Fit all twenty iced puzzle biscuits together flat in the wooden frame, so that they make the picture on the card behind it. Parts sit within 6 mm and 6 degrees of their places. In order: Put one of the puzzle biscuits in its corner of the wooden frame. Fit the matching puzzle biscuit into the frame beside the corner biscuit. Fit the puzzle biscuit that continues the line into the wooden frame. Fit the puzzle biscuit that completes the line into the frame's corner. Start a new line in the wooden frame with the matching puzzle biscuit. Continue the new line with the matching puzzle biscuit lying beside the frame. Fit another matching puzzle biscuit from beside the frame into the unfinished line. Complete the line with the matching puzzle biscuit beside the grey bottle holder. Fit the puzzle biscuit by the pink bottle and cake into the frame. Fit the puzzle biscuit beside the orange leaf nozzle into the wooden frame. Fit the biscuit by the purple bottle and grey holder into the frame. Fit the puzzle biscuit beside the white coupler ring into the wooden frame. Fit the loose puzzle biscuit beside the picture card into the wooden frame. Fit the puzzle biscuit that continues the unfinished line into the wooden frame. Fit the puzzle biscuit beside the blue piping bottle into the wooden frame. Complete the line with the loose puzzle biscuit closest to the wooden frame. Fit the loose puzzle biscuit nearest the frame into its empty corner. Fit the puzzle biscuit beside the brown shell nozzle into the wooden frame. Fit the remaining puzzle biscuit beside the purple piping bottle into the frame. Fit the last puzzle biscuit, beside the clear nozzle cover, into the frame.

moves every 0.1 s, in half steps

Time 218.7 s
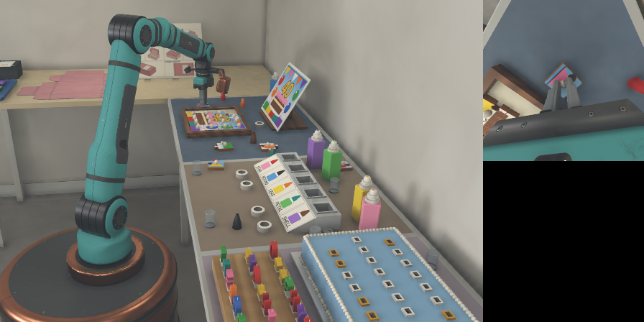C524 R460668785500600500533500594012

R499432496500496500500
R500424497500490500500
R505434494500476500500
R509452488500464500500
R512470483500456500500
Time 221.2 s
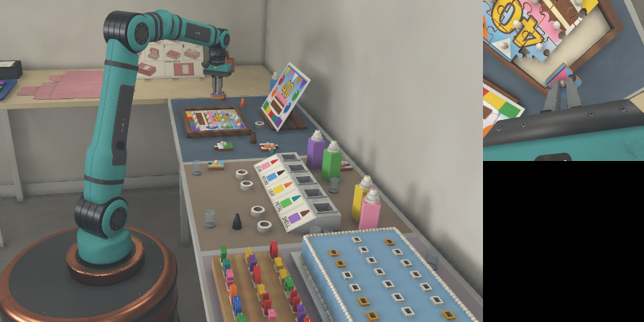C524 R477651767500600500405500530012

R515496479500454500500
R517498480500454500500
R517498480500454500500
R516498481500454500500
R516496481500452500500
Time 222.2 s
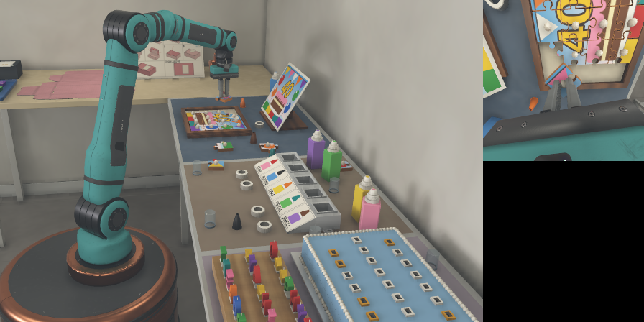C524 R484652759500600500408500460012

R516500478500454500500
R516500478500452500500
R516502478500452500500
R519504478500452500500
R519506478500454500500
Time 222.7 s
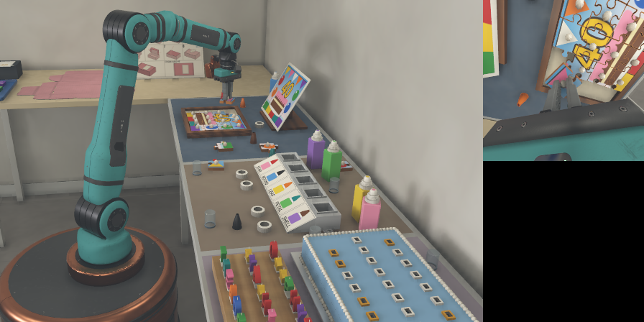C524 R488653755500600500429500430012

R519508478500454500500
R516510478499454498500
R515512479499456498500
R514516482500458500500
R510520487500464500500
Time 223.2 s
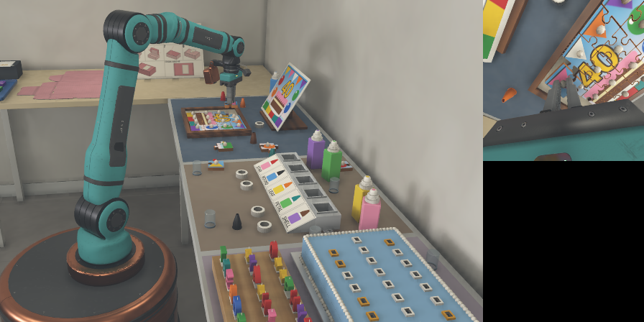C524 R492656751500600500456500410012

R506522491500472500500
R501526494500484500500
R499528498
R499522498500498500500
hold
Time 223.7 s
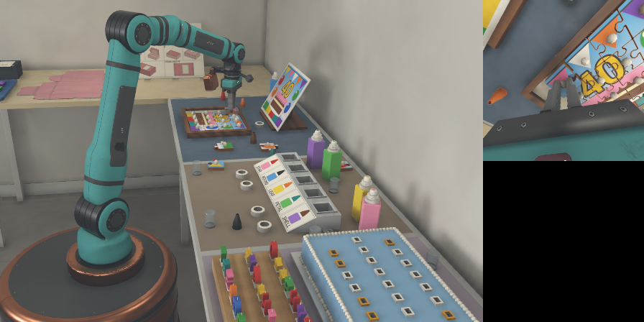C524 R493662751500600500465500406012

hold
hold
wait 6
R499500498
R499504498
R499506498
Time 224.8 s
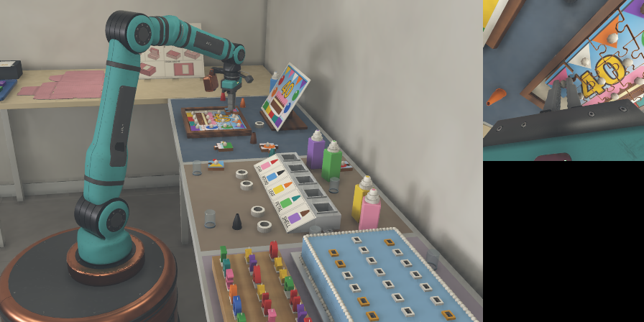C524 R492663750500600500465500406012

R499508498
R499508498
R499510498
R499508498
R499508496
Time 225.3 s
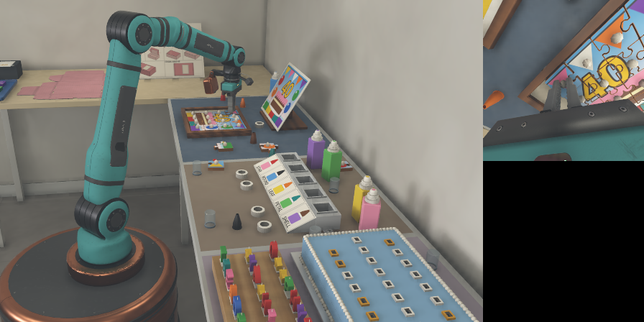C524 R493666751500600500465500406012

R499504496
R499502496
R499500498
hold
hold
R499498498500500500515
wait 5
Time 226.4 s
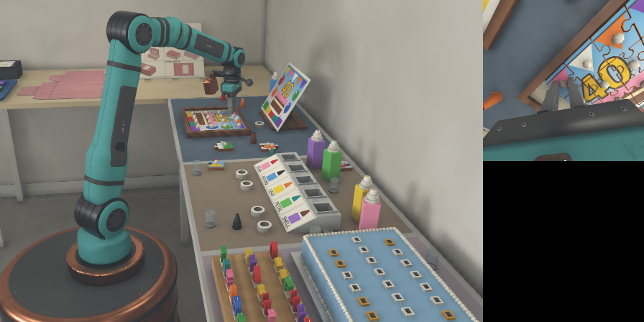C524 R493666750500600500465500406027

R499498498
hold
R499486498
R499468498
R497450482
R496442458
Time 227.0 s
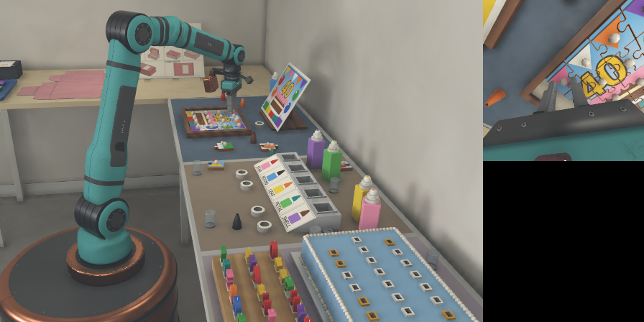C524 R492663750500600500465500406027

R496444424
R494456395
R493470376
R492482369
R493488366500498500500
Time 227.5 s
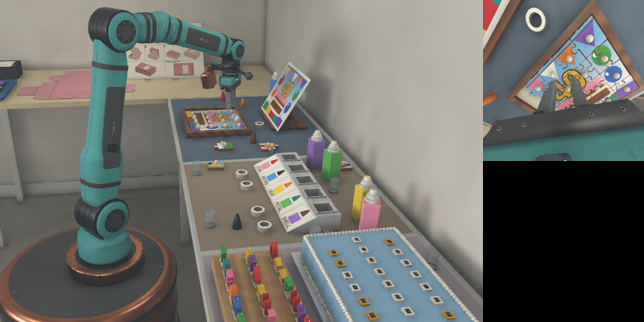C524 R491654729500600500465500406027

R493492366
R493494366
R490498366
R491500364
R491500364
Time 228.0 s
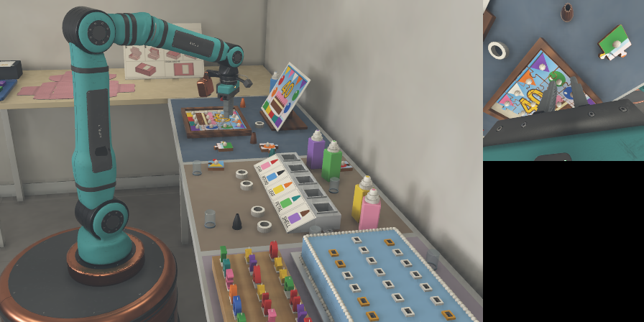C524 R490654700500600501466501406027

R492502369500498500500
R493504376
R493508390
R494512408
R496518434
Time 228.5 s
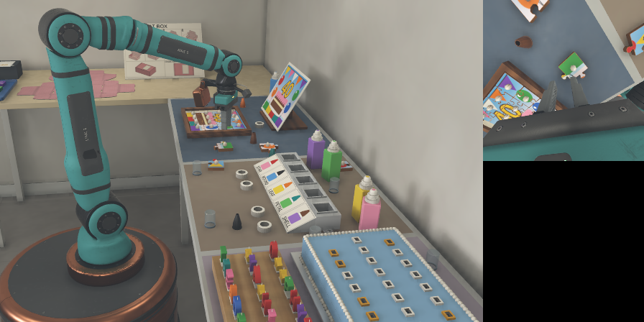C524 R488655674500600501467501406027

R499524461
R500524483
R499516496
hold
hold
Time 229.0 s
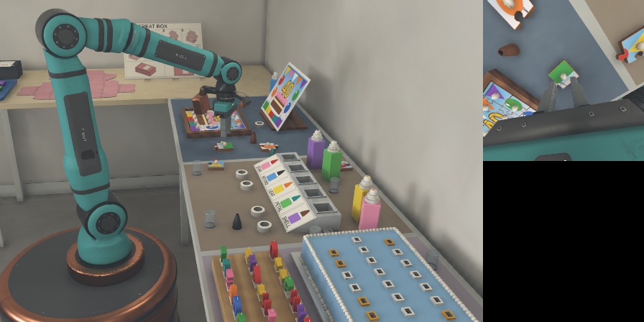C524 R488660669500600501467501406027

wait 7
R497498500
hold
hold
R498508501
R497518502
R495528504
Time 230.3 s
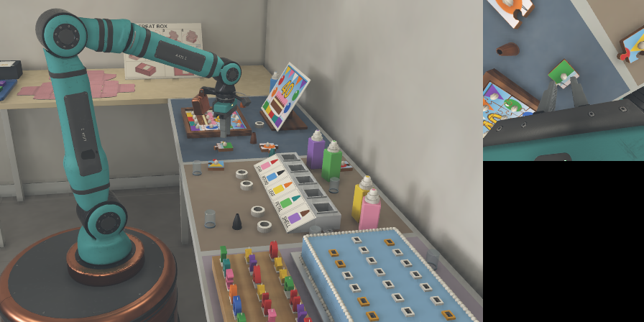C524 R488661670500600500467500406027

R496534501
R497534500
R497530500
R497522500
R497516500
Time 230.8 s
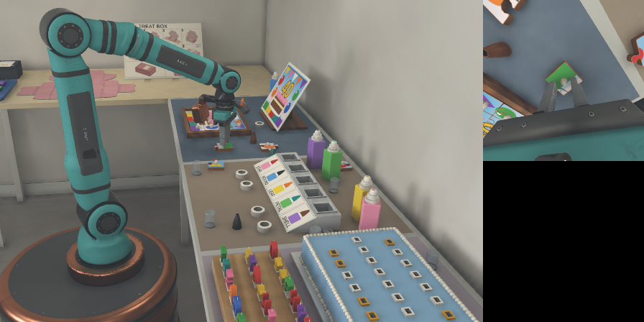C524 R488668670500600500467500406027

hold
R500504500
hold
R499498498500500500483
hold
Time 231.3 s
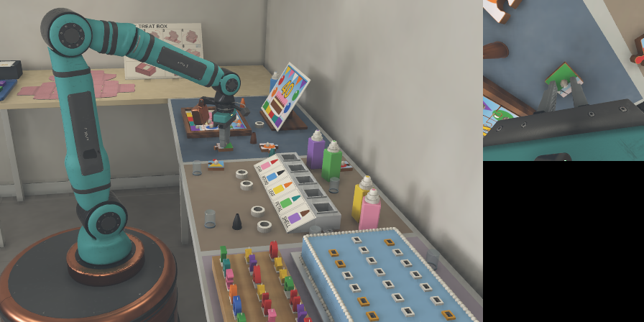C524 R488670670500600500467500406017

hold
hold
hold
R500498500500500500497
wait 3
R497478500
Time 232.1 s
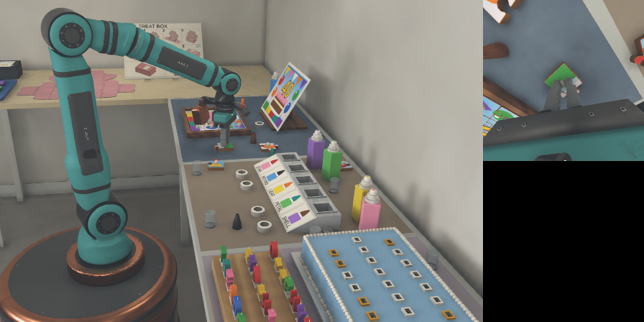C524 R488670670500600500467500406012

R497456500
R496430501499504498500
R494422505500512500500
R490432520500524500500
R485452536500536500500
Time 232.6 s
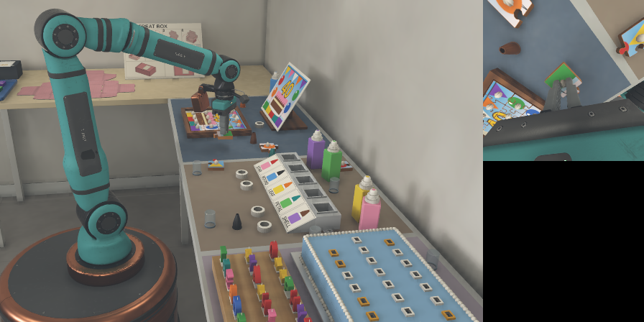C524 R487657671500600500461500408012

R479470548500544500500
R475482551500548500500
R475486551500548500500
R477490549500548500500
R479492548502546499500
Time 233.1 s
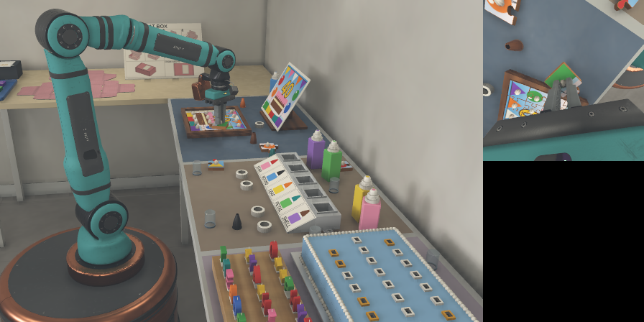C524 R482653682500600499432500427012

R477494547502546499500
R479494545503548500500
R479494545501548502500
R481494544501548502500
R478494544500546500500
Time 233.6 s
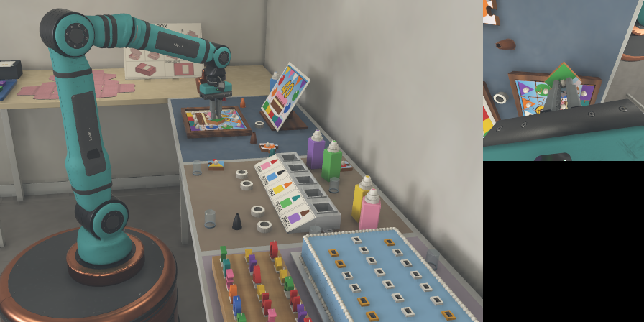C524 R478652693500600500410500456012

R479496543502548499500
R479496543502548499500
R481496542502548499500
R481496542500546500500
R481496542500546500500
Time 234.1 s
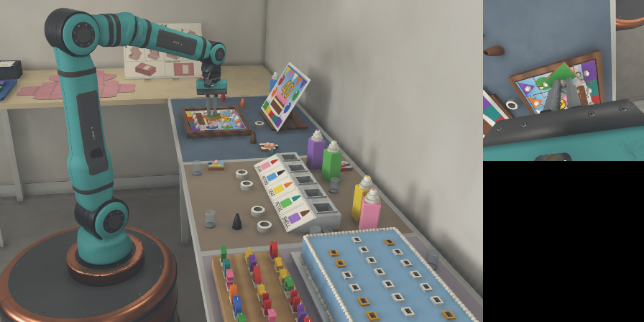C524 R474652702501600500400501491012

R481496542501548502500
R480498540503548500500
R480498540502548499500
R480498540500546500500
R481496542500546500500
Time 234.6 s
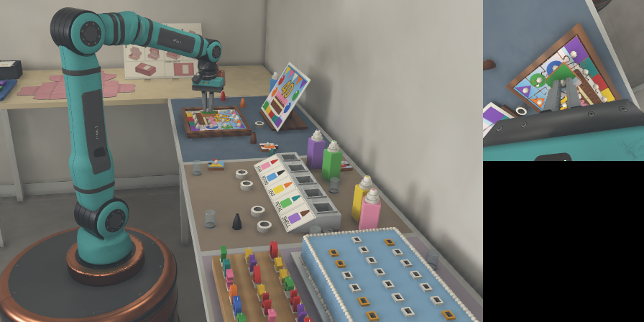C524 R470652711501600500404501527012

R481498542501548502500
R480498540502548499500
R480498540502548499500
R480498540500546500500
R480498540501546502500
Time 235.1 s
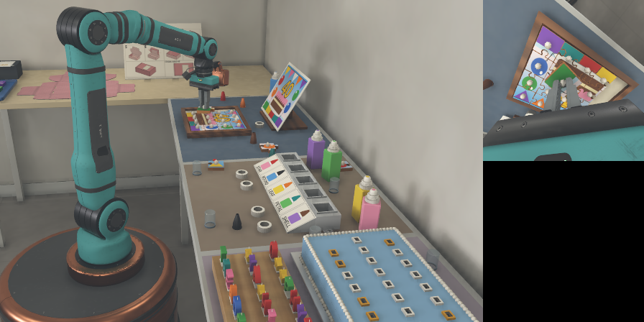C524 R466652721501600500419500559012

R483498540501546502500
R480498540500548500500
R481498542500548500500
R479500543500548500500
R481498542502548499500
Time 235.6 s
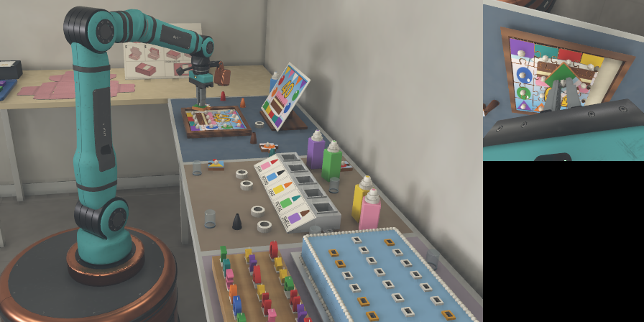C524 R462652730500600500446500584012

R480500540500548500500
R479500543500546500500
R479502545500546500500
R479502545502546499500
R478502544500548500500
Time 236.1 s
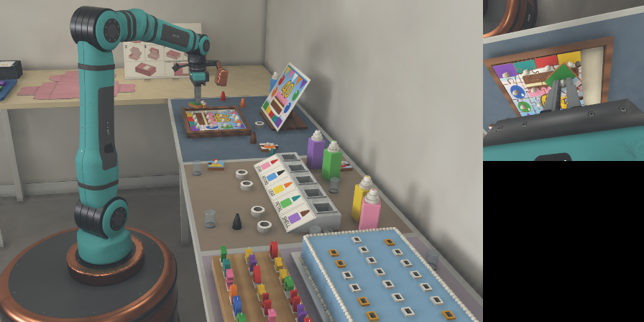C524 R457653740501600500479500598012

R479504545500548500500
R477504549500548500500
R477506549500546500500
R477510547501546502500
R479514543503542500500
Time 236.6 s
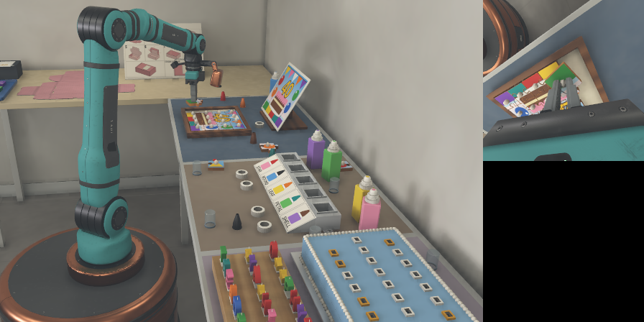C524 R453654751500600499515501599012

R483522535502536499500
R488528524500528500500
R492532513500518500500
R497530502
R499522498
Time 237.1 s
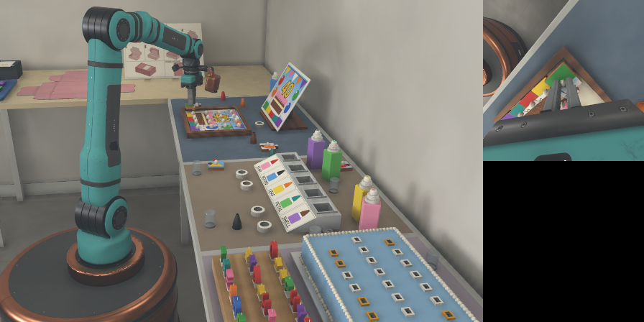C524 R451661756500600500534500594012

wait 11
R498496497
hold
hold
hold
R500500497
R500502497
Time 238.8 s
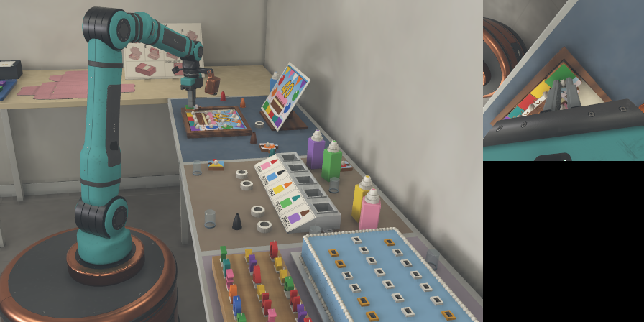C524 R450662756500600500534500594012

R500506497
R499508498
R498510497
R498510497
R498510497
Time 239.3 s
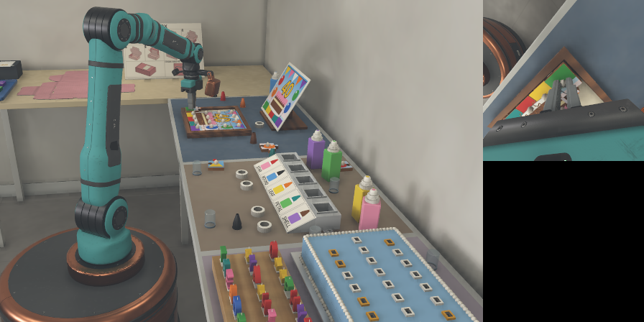C524 R450665756500600500534500594012

R499508498
hold
R499502498
hold
hold
R499498498500500500515
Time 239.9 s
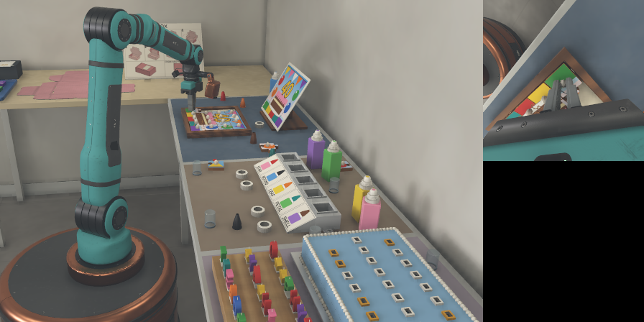C524 R450666756500600500534500594012

hold
hold
hold
R500494497
R500478497
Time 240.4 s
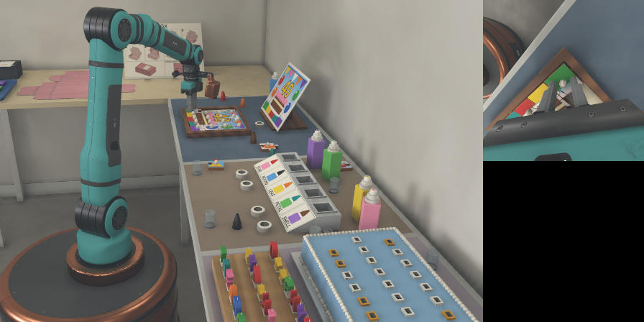C524 R450666756500600500534500594027

R502460493
R518446477
R537446455
R559454431
R573466414
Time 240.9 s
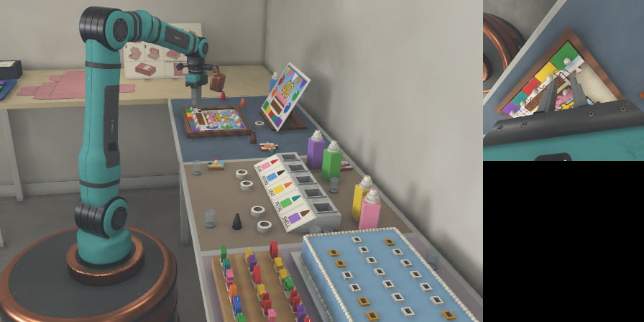C524 R458656748500600500534500594027

R583476404
R585484400
R585488400
R585492400
R585494400
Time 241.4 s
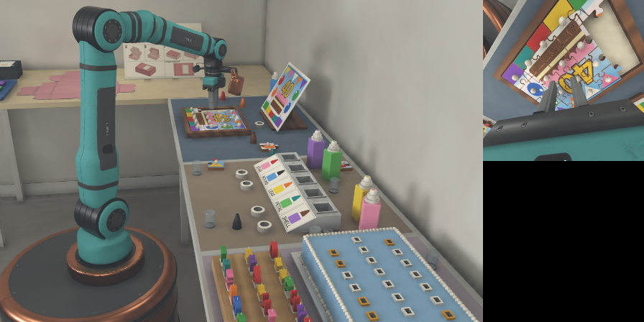C524 R476654727500600500534500594027

R586496398
R588496400
R588496400
R586498398499498498500
R586498398
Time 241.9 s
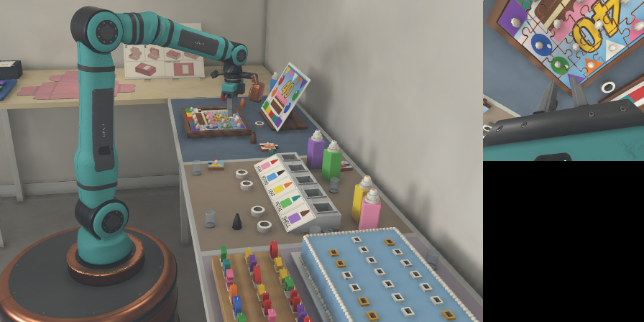C524 R495654706500600500534500594027

R586500398
R588500400
R588502400500500500500
R586502401
R581502405
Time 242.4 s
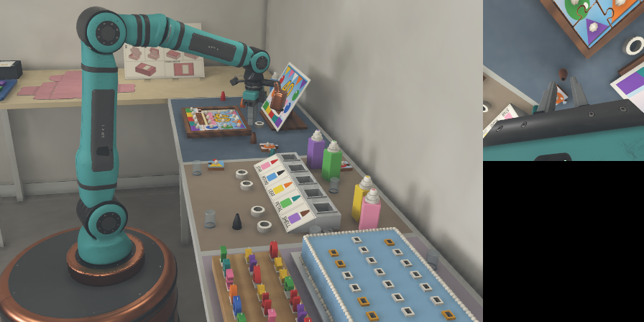C524 R514654684499600501533500594027

R576504411
R566510424
R553514441
R534522462
R516526481
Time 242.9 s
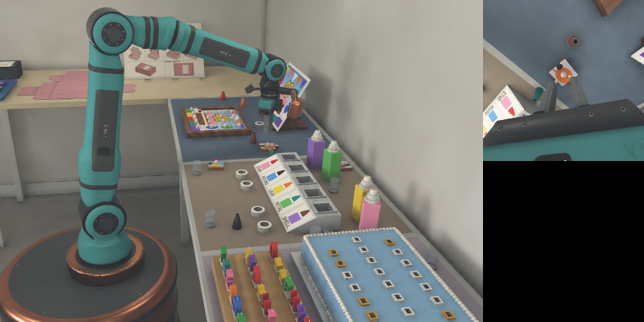C524 R527657670499600500533500594027

R504520492
R499510498
hold
hold
hold
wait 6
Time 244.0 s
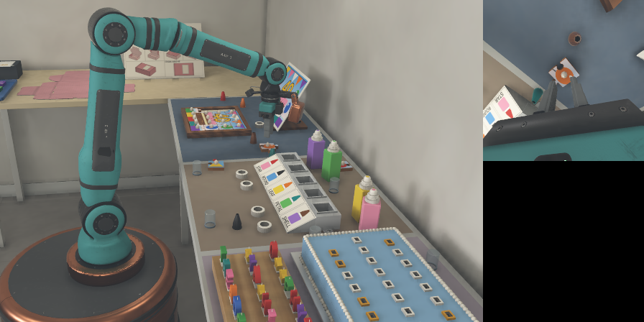C524 R527660670500600500533500594027

R498508501
R497518502
R497528502
R497532502
R498532501
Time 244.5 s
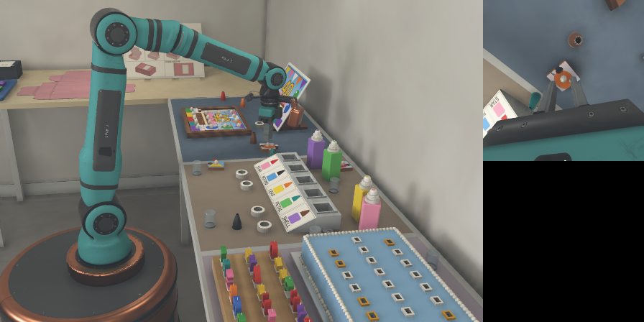C524 R527665671500600500533500594027

R498530501
R499524498
R499516498
R499508498
hold
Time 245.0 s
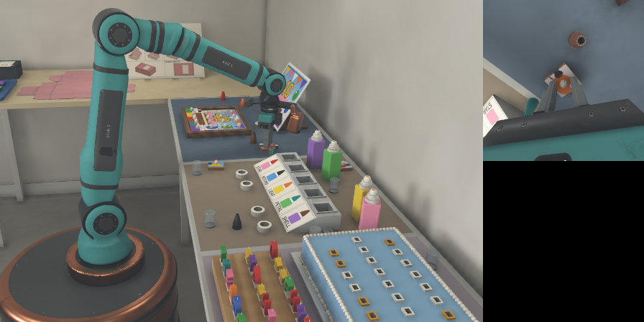C524 R527669671500600500533500594027

R500500500
R500500500500500500484
hold
R497498500
R497498500500500500497
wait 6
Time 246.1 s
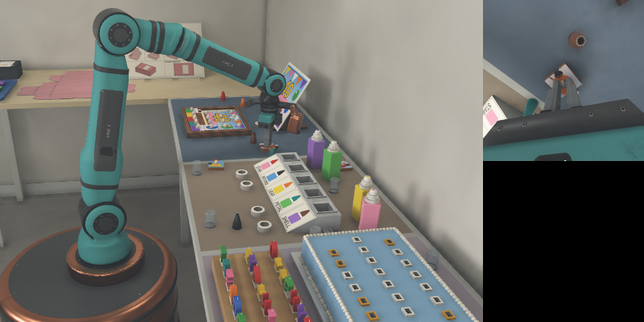C524 R527670671500600500533500594012

R499478498
R499456498
R495428504
R488416514
R467424542
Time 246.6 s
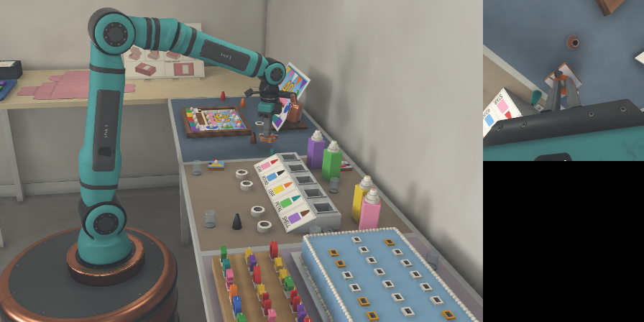C524 R526658672500600500533500594012

R445444573500498500500
R428468598
R421478606
R421486608500498500500
R420490607
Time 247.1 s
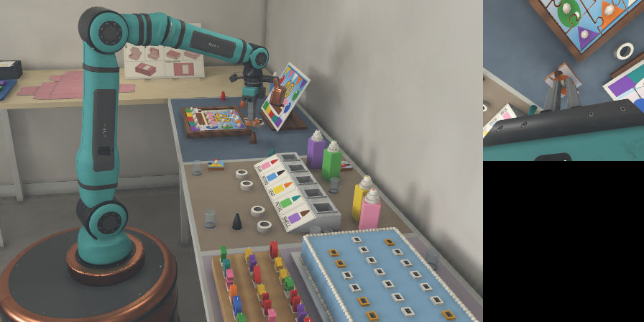C524 R510652693500600499532501595012

R421494608503496500500
R421494606
R420496607
R421498608501498502500
R421500608
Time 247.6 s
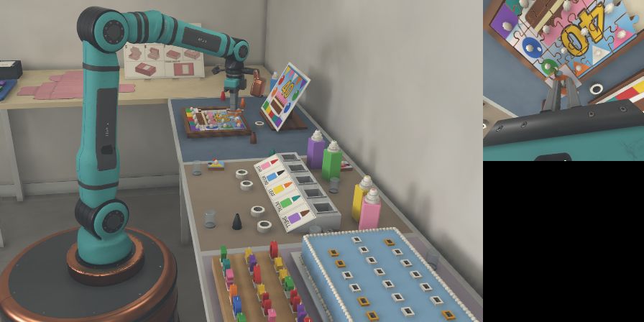C524 R493651717500600500530500595012

R421500608500498500500
R420502607500498500500
R420502607
R421506606501498502500
R423508604
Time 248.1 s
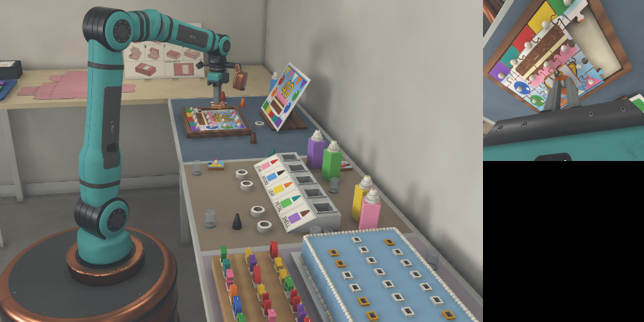C524 R476652740500600499529501596012

R427512599501498502500
R432518593501498502500
R445526573
R461536554
R477538529
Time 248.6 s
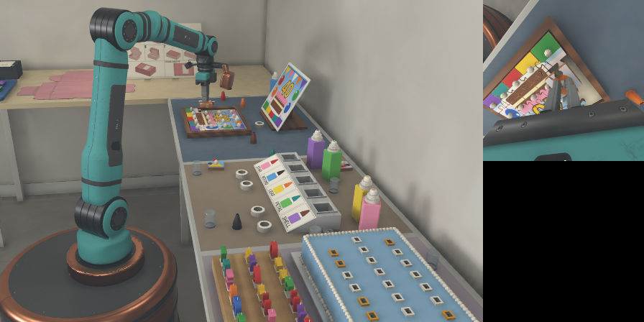C524 R464658758500600499528501596012

R490536513
R496522501
hold
R499500498
hold
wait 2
